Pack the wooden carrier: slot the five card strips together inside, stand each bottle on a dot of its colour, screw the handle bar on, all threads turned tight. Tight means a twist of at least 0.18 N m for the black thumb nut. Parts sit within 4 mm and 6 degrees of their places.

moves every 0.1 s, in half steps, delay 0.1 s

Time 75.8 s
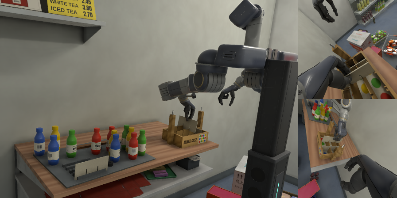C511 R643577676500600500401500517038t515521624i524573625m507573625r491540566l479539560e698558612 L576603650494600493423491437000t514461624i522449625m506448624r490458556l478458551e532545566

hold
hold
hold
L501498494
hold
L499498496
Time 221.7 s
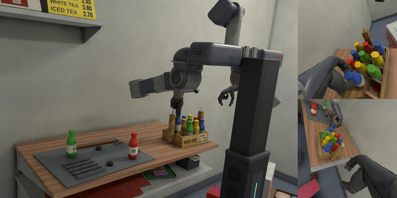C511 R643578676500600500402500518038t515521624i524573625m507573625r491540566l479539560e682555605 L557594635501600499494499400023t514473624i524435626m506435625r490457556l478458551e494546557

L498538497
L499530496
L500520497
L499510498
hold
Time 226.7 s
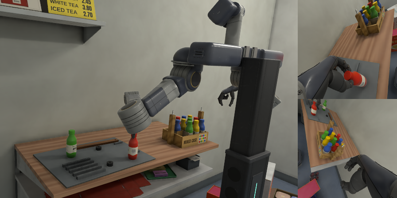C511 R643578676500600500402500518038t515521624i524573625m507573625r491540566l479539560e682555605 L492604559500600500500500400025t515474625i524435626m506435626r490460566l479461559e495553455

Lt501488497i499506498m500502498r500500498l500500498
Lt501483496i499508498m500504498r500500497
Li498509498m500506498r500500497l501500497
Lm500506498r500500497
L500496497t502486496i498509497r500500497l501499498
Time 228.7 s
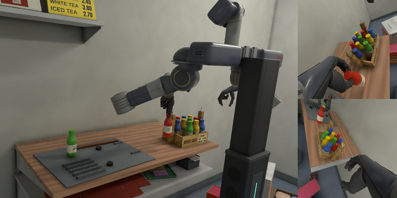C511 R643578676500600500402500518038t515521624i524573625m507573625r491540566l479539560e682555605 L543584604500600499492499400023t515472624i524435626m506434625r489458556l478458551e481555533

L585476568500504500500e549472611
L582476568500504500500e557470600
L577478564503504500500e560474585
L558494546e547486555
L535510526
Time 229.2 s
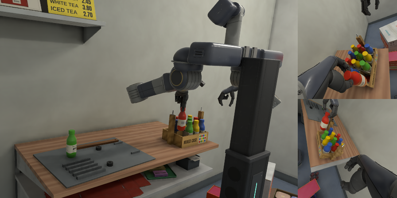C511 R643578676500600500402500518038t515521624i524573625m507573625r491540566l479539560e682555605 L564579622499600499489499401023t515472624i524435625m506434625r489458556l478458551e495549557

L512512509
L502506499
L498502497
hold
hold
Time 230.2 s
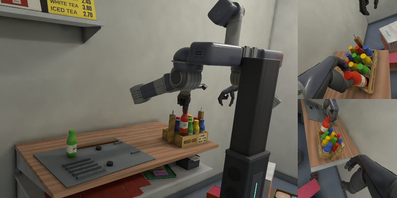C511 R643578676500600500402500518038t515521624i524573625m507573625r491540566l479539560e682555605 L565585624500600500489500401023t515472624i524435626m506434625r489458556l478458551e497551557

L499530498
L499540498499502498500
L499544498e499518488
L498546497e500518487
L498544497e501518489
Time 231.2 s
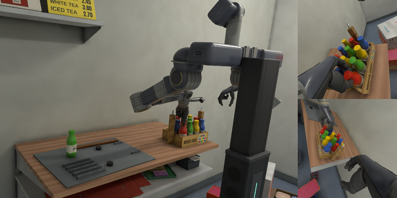C511 R643577676500600500402500518038t515521624i524573625m507573625r491540566l479539560e682555605 L565603624501600499488499401023t515472624i524435625m506435625r489458556l478458551e498560552

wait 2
Lt501489498i499506499m500504499r500499500
L499502498t500496499i500502499m500501499
Lt500501500i500499500m500499500r500501500
L499500496t500502500i500498500m500498500r500501500
L499494496t500503500i500497500m500497500
L499484496t500504500i500496500m500495500
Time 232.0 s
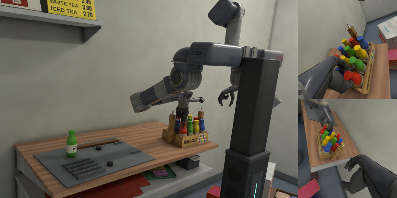C511 R643578676500600500402500518038t515521624i524573625m507573625r491540566l479539560e682555605 L565603624501600499488499401028t515476625i524433625m506433625r490458556l478458551e497560552

L498460497t500506500i500493500m500493501r500500503l500501504
L495438496500498500500r500501504l500501503e492470516
L481418495500496500500r500501507l501502505e485460514
L464408492500494500500l500500503e476458505
L440414488500488500500r500500504l501501505e467464490
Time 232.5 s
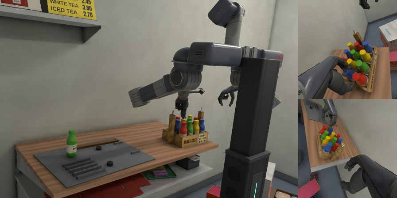C511 R643578676500600500402500518038t515521624i524573625m507573625r491540566l479539560e682555605 L561585624501600499491499400040t515481624i524426625m506426625r490459563l478460556e494552554

L423430481500484500500l501501503e461472475
L407448478500484500500r500500502e455478461
L401464475500482500500l500500501
L397476473500480500500
L397486471498480501500
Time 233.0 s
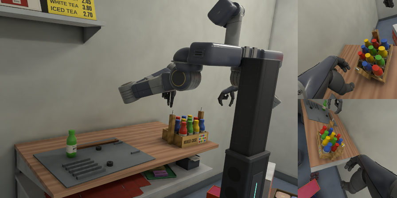C511 R643578676500600500402500518038t515521624i524573625m507573625r491540566l479539560e682555605 L536572618502600499508499400041t515481624i524426625m506426626r490459566l478461559e482548542

L397494468500480503500e466500436
L397500468501478502500
L398504465500478500500
L398508462500480500500
L398512459500480500500e486510425
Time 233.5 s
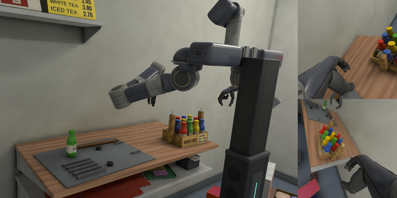C511 R643578676500600500402500518038t515521624i524573625m507573625r491540566l479539560e682555605 L508573610501600500527499404041t515481624i524426625m506426626r490459566l478461560e475551523

L399514457500480500500
L402516454498478501500
L404518453500478503500
L405520452501480502500e503512432
L406522449500480500500
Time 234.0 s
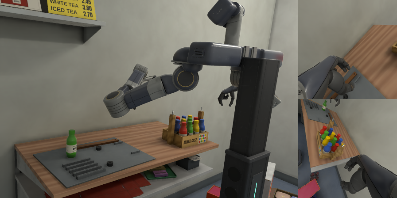C511 R643578676500600500402500518038t515521624i524573625m507573625r491540566l479539560e682555605 L484577599501600500544500410041t515481624i524426625m506426626r490459566l478461560e474555507

L406520446500480500500
L407520445500480500500
L409520444501480502500e514508452
L411522442500478503500e513504455
L411522440498478501500e512504460
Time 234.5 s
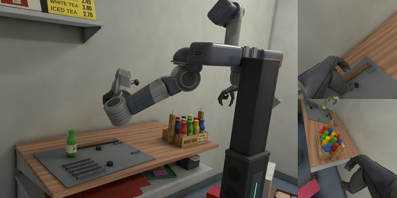C511 R643577676500600500402500518038t515521624i524573625m507573625r491540566l479539560e682554605 L456584584501600500562500422041t515481624i524426625m506426626r490459566l478461560e478558488

L414520437500480500500e513506465
L416520436501480502500e514506466
L417520435501480502500e514504472
L418520432500480500500e512504476
L418520432500480500500e510502480
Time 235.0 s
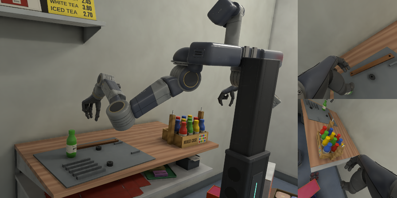C511 R643578676500600500402500518038t515521624i524573625m507573625r491540566l479539560e682555605 L432590566501600500576499435041t515481624i524426625m506426626r490459566l478461560e482560480

L421520430498480501500e508500481
L427520430500480503500e506498485
L446524449501486502500
L467528467500492500500
L486518485
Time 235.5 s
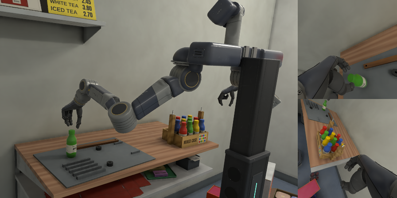C511 R643577676500600500402500518038t515521624i524573625m507573625r491540566l479539560e682555605 L415596552501600500585499447041t515481624i524426625m506426626r490459566l478461560e484560476

hold
L502500499
hold
hold
hold
L502512499501498502500t500494500i500505500m500505500
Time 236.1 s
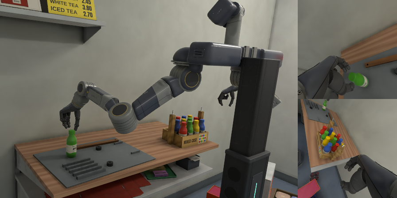C511 R643577676500600500402500518038t515521624i524573625m507573625r491540566l479539560e682555605 L415597551500600500585499447041t515481624i524426625m506426626r490459566l478461560e484561476

L502524499
L500530497t500495500i500505500m500505500
L500528497t500495500i500505500m500505500
L502518499t500496500i500505500m500505500
L502506499t500495500i500505500m500506500
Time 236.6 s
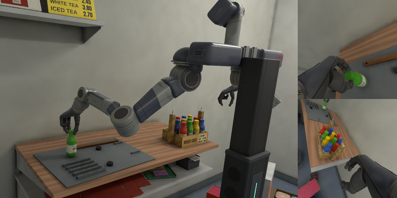C511 R643577676500600500402500518038t515521624i524573625m507573625r491540566l479539560e682555605 L415604551500600500585500448025t515474625i524433626m506434626r490459566l478461560e486564477

Lt500500499i499500500m500506500
Lt501496499i499503499m500502499
Lt501489498i499505499m500503498r500500498l501500498
Lt501487498i499506499r500500497
Lm500504498r500500497l501500497
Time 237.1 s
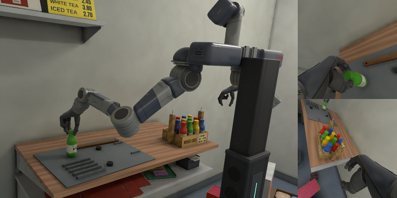C511 R643577676500600500402500518038t515521624i524573625m507573625r491540566l479539560e682555605 L415604551500600500585500448023t515473625i524434626m506436625r490459564l479461558e487564477

L500500497t501488497i499507498m500505498r500500497
L500498497t501486496i499508497m500506497r500500497l501500498
L500480497r500500497l501500498
L505462504i499508498l500500498e488482497
L522458529500506500500m500506498r500499497l500500498e482480503
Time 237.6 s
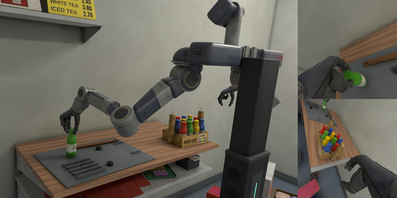C511 R643578676500600500402500518038t515521624i524573625m507573625r491540566l479539560e682555605 L415600551500600500585500448023t515472624i524434625m506436625r490460560l479461554e485562476

L544466554500512500500e485490517
L560474572500516500500r500499498l500499498e485496527
L568480579500518500500e486498531
L572484581500520500500e486498534
L574486580500520500500r500499499l500499499e484496538
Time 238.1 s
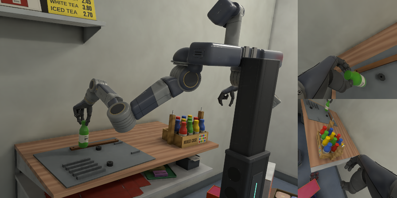C511 R643577676500600500402500518038t515521624i524573625m507573625r491540566l479539560e682555605 L431594571500600500576500436023t515472624i524434626m506435625r490459557l479460552e482561483

L576486576500520500500e484496542
L577484574500520500500e486496544
L579484573502520499500e486494548
L580484572502518499500e486492551
L581484569500518500500e487492555
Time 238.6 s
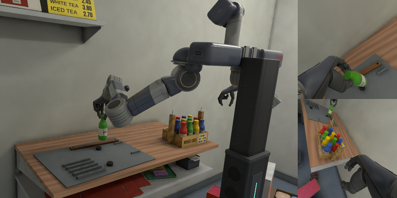C511 R643577676500600500402500518038t515521624i524573625m507573625r491540566l479539560e682555605 L452591592500600500563500423023t515472624i524434626m506435625r490458556l478459551e478560495

L582486568500520500500e488492557
L584484567502520499500e492490559
L586484563502520499500e495488562
L586484560501520502500e497488562
L588486559501518502500e501488567
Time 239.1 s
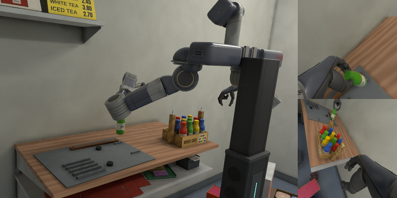C511 R643578676500600500402500518038t515521624i524573625m507573625r491540566l479539560e682555605 L475587610500600500548500412023t515472624i524434626m506435625r490458556l478459551e476557511

L589484558502518499500e505486569
L593484555502520499500e508486570
L593484552500520500500e512486571
L593484550500520500500e516486571
L595484548502520499500e521484570
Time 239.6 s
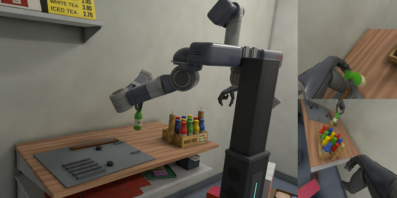C511 R643578676500600500402500518038t515521624i524573625m507573625r491540566l479539560e682555605 L497584624500600500533500406023t515472624i524434626m506435625r490458556l478459551e477554526

L595484545502518499500e525482569
L596484543502518499500e531482570
L596484543502518499500e535482569
L599486540500520500500e539480568
L599484537501520502500
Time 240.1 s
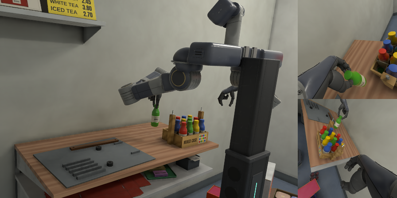C511 R643578676500600500402500518038t515521624i524573625m507573625r491540566l479539560e682555605 L527580639500600500513500401023t515472624i524434626m506435625r490458556l478459551e487548549

L600484535503518500500
L594488531502518499500
L570502519502514499500
L540514510
L514516502500502500500e508498507
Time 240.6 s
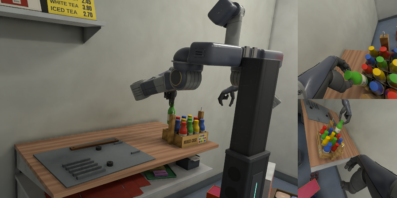C511 R643578676500600500402500518038t515521624i524573625m507573625r491540566l479539560e682555605 L548580647500600500500500400023t515472624i524434626m506435625r490458556l478459551e498547560

L503508498e502496503
hold
hold
Lt503486496r499499499l500499500
hold
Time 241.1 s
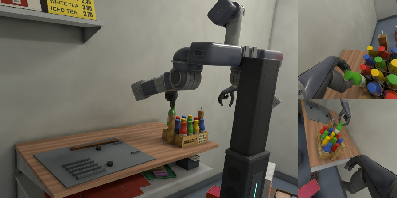C511 R643578676500600500402500518038t515521624i524573625m507573625r491540566l479539560e682555605 L548582647500600500500500400023t515472624i524434626m506435625r490457556l478459551e498546561

hold
L501502494
L504510495
L504516495
L502522496
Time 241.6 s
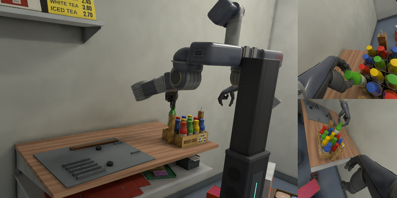C511 R643578676500600500402500518038t515521624i524573625m507573625r491540566l479539560e682555605 L549584646500600500500500400022t516472624i524434626m506436625r489457556l478458551e498548560

L498530497
L496540498500500497500t500486496i499509497
L498544497
L496546495500500497500
L496544495e501518492
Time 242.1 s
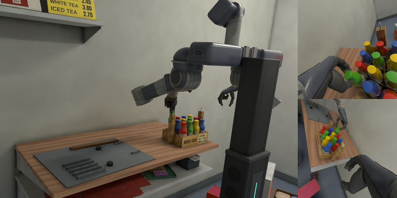C511 R643578676500600500402500518038t515521624i524573625m507573625r491540566l479539560e682555605 L549594646501600500500500400022t514472624i525434625m506436625r489457556l478458551e499552558

L498538497502500499500e502514493
L498528497e504512495
L498520497e503508498
hold
L500500497
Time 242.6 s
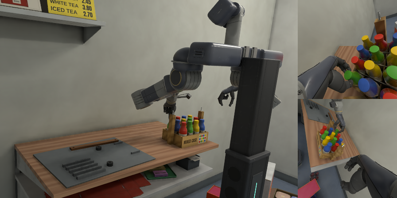C511 R643578676500600500402500518038t515521624i524573625m507573625r491540566l479539560e682555605 L548603646502600500500500400022t514472624i525434625m506436625r489457556l478458551e499557556

hold
Lt503486496i498508498
L499500496t502489497i499506498m500505498
Lt501496499i500502499m500502499
L499498496t499501500i500499500m500499500
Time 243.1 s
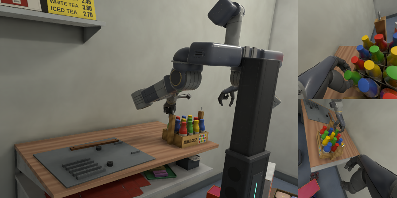C511 R643578676500600500402500518038t515521624i524573625m507573625r491540566l479539560e682555605 L548603646502600500500500400023t515473624i525434625m506435625r489457556l478458551e499557556

Lt499502500i500498500m500498500
L500496497t499503500i500497500m500497500
L500492497t500504500i500496500m500496500
L496486498t500508500i500492500m500491500r500502504l501502503
L478484494500496500500t501506500i499494500r500501503l500501503
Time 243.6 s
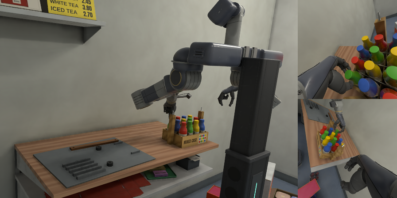C511 R643578676500600500402500518038t515521624i524573625m507573625r491540566l479539560e682555605 L548602646502600500500500400035t514478624i525428625m506429625r490458557l478459552e499556556

L454486490500492500500r500502506l500501504
L425500484500488500500r500500504
L403514479500486500500r500500504e463510455
L392522474500484500500r500500502l501500502e464512450
L393522471500482500500r500500502e468512449
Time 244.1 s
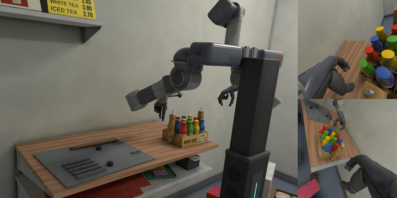C511 R643578676500600500402500518038t515521624i524573625m507573625r491540566l479539560e682555605 L527603643502600500511500401043t515482624i524424625m506424625r490459563l478460556e491558546

L396524469500482500500r500500502e471512449
L396524466498484501500l500500501
L396522463500484503500r500501501
L400522461501482502500
L399524457500482500500l501501501e484510449
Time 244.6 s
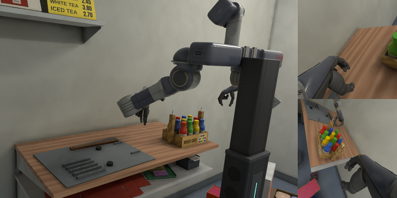C511 R643578676500600500402500518038t515521624i524573625m507573625r491540566l479539560e682555605 L499610634501600501527500404043t515482624i524424625m506424625r490460566l478460558e485563531

L399524454500482500500e485506451
L402524451500482500500e488506451
L404524447500482503500l500501501e491508452
L405524445500482503500e494508452
L408524442500482500500e496508455
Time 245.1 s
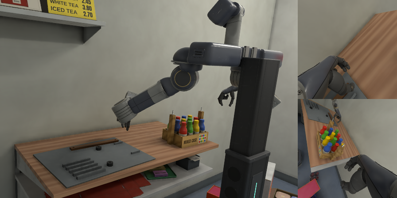C511 R643578676500600500402500518038t515521624i524573625m507573625r491540566l479539560e682555605 L472617621501600501543500410043t515482624i524424625m506424625r490460566l478461559e481565517

L410524438500482500500e497508457
L409524436498482501500e498504458
L412524434498484501500e501504462
L416524433501484502500e504506462
L422524434501484502500e504506466
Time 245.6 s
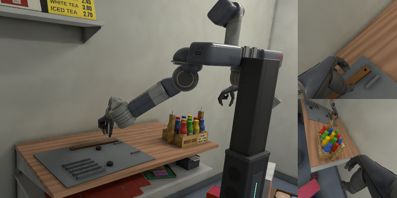C511 R643578676500600500402500518038t515521624i524573625m507573625r491540566l479539560e682555605 L447624604500600500557500418043t515482624i524424625m506424625r490460566l478461560e481566505

L434522440500486500500e502502473
L456522458500490500500
L479522479
L494512492
hold
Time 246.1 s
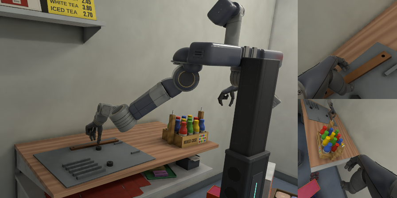C511 R643578676500600500402500518038t515521624i524573625m507573625r491540566l479539560e682555605 L437629595500600500563500422043t515482624i524424625m506424625r490460566l478461560e482568501

hold
L502500499
Lt500496500i500504500m500504500
L500508500t500495500i500505500m500505500
L500516500t500495500i500505500m500505500
L502520499t500496500i500505500m500505500
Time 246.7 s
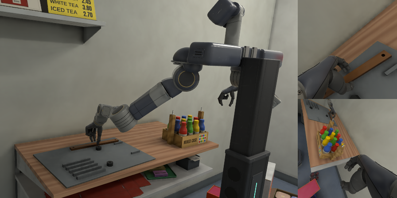C511 R643578676500600500402500518038t515521624i524573625m507573625r491540566l479539560e682555605 L437631595500600500563500422034t515478624i524429625m506429625r490460566l478461560e483568502

L500518497t500496500i500505500m500505500
L500512497t500496500i500505500m500505500
Lt500496500i500505500m500505500
L500504497t500495500i500505500m500505500
Lt500497499i499501499m500502499
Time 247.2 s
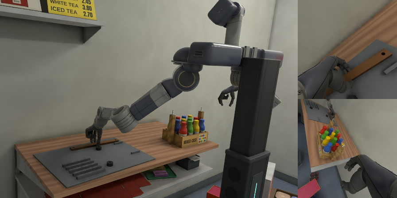C511 R643578676500600500402500518038t515521624i524573625m507573625r491540566l479539560e682555605 L437633595500600500563500422025t515475625i524435626m506435626r490460566l478461560e483569503

Lt501490498i499503499m500504498r500500498l501499498
Lt501483495i499506498m500506497r500500497
Lt501481495i499507498m500507497l501499497
L499504498i499508498m499508497r500500497
L499500498r500500497l501500498
L499482498r500500497l500500498
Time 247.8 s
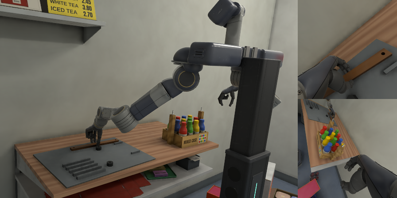C511 R643578676500600500402500518038t515521624i524573625m507573625r491540566l479539560e682555605 L437633595500600500563500422023t515474624i524436625m506436625r490460562l479460556e483569503

L501460502r500500497l500500498
L517434512e485480497
L539420525r500499497l500499498
L560424542
L573436552498502501500
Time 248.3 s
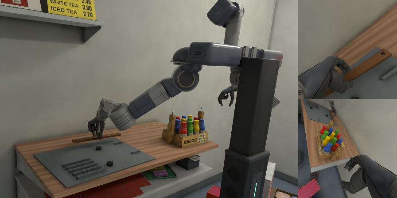C511 R643577676500600500402500518038t515521624i524573625m507573625r491540566l479539560e682555605 L442619599500600501563500422023t515474624i524436625m506436625r490459558l478460553e481565503

L581444556r500499499l500499498e491484544
L584450557e492484549
L588456556e496486554
L590458552r500499499e499486558
L592458551e505486562
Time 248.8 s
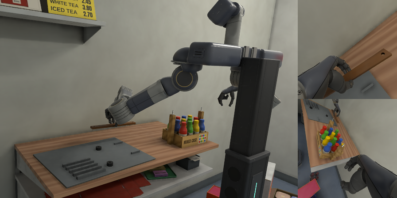C511 R643578676500600500402500518038t515521624i524573625m507573625r491540566l479539560e682555605 L465605615499600500563500422023t515474624i524436625m506436625r490458557l478458551e479562517

L593462550e508486567
L595464548502502499500e512484569
L597464544e516484571
L597464541e522482571
L598468539e529482574
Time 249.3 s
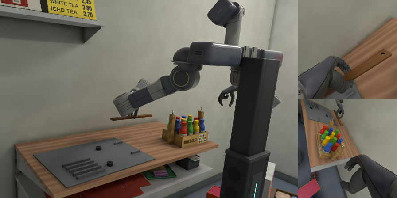C511 R643578676500600500402500518038t515521624i524573625m507573625r491540566l479539560e682555605 L491595629500600500562500422023t515474624i524436625m506436625r490458556l478458551e483557535

L599468537e533478573
L601470533e539478574
L603470532500502500500e545478572
L605470528e551478570
L605470525e557476567
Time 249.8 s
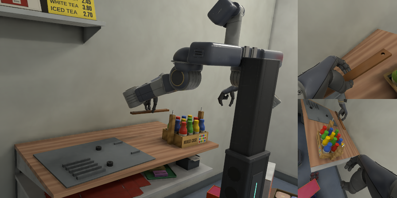C511 R643578676500600500402500518038t515521624i524573625m507573625r491540566l479539560e682555605 L519587639500600500561500421023t515474624i524436625m506436625r490458556l478458551e494552555

L605472523e561476564
L606472520e565474559
L606470520
L606472517
L608474513500502500500
